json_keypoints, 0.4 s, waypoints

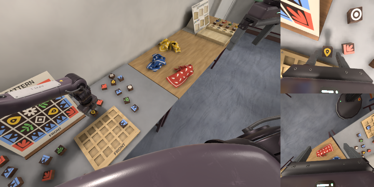R 395 -501 1282, 0 0 -100, 0 100 0, 110. L 541 180 854, 10 10 -99, 71 -70 0, 60. Base. Camera 126 -23 1516, 56 -17 -81, -28 -96 0
{"right": {"points": [395.3, -501.0, 1402.4, 395.1, -565.7, 1282.3, 395.2, -435.7, 1282.6]}, "left": {"points": [529.9, 168.1, 973.0, 569.9, 152.2, 854.1, 513.0, 208.2, 854.3]}, "base": [0.0, 0.0, 0.000]}

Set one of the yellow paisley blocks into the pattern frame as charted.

{"right": {"points": [395.9, -500.8, 1402.4, 395.5, -565.5, 1282.2, 395.6, -435.5, 1282.6]}, "left": {"points": [529.5, 167.8, 948.2, 560.0, 161.2, 829.3, 522.7, 198.6, 829.4]}}
